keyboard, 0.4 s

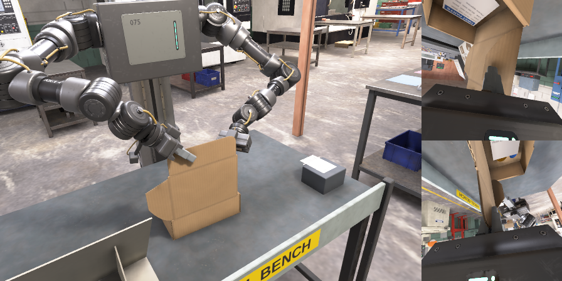R -80 398 690, 63 71 33, -46 0 89, 2. L 17 491 789, -41 48 -78, 88 -1 -47, 0. Base. Camera 680, -2 45 89, 100 5 0

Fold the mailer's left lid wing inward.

R> x2 L> a4 s28
